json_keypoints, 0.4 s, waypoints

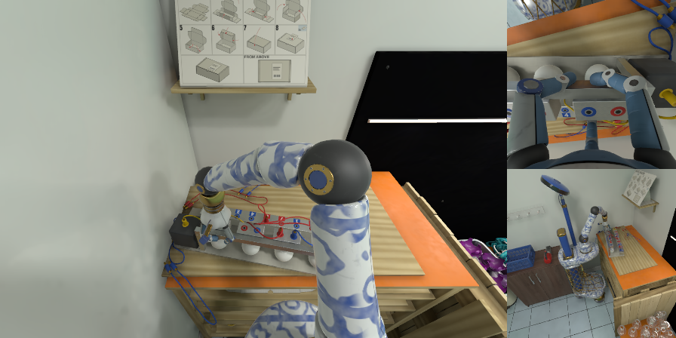R 406 267 996, 0 1 -100, 67 75 1, 55, tips 0 -34 144, 18 -4 138, -45 27 147. Base. Head 0 40. Camera 26 152 1607, 76 0 -64, 0 -100 0
{"arm": {"points": [405.5, 266.6, 1115.9, 381.3, 239.6, 995.7, 430.9, 295.2, 996.2], "thumb": [0.0, -34.1, 144.1], "index": [18.1, -4.2, 138.4], "middle": [-45.5, 27.4, 146.7]}, "base": [0.0, 0.0, 0.000], "head": [0.002, 0.700]}

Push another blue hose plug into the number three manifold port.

{"arm": {"points": [407.6, 267.8, 1125.7, 388.9, 245.9, 1005.5, 427.8, 290.9, 1005.9], "thumb": [0.0, -6.9, 131.8], "index": [-10.8, -6.0, 120.4], "middle": [13.5, -7.7, 111.6]}, "base": [0.0, 0.1, 0.001]}
